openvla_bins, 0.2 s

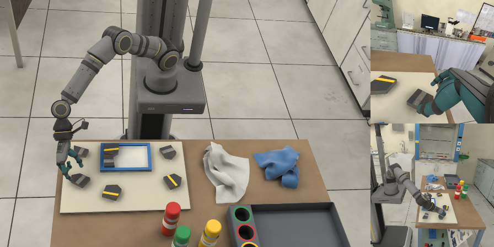R -377 164 1453, 39 76 52, -40 65 -65, 34, tips 13 7 105, 13 71 105, 5 36 62. Base. Camera 1302, 13 -65 -75

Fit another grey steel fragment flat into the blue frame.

132 138 135 128 128 128 108 128 128 128 128 128 128 128 128 128 128 128 128
